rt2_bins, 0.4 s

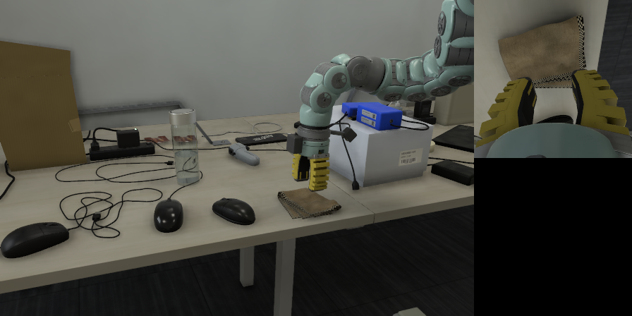R 434 173 67, -1 5 -100, -99 10 2, 42. Camera -242 732 437, 82 -46 -35, -49 -87 0

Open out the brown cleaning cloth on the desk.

0 108 120 130 121 131 140 136
